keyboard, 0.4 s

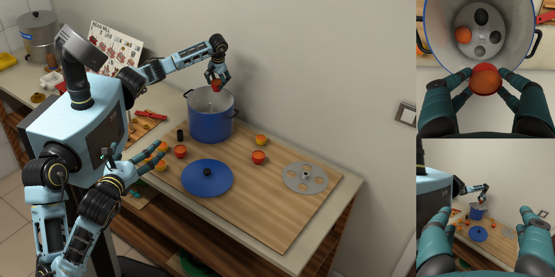R -192 771 818, 28 10 96, 93 -27 -24, 112, tips 19 -66 131, 19 66 131, -19 66 131, -19 -66 131. L 40 1100 1630, -1 99 16, -83 -10 56, 42, tips 19 28 130, 19 -30 131, -19 -28 131, -19 28 131. Base. Camera 1363, 0 66 75, 100 0 0

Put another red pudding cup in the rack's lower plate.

L> d4 f69 w1 x15
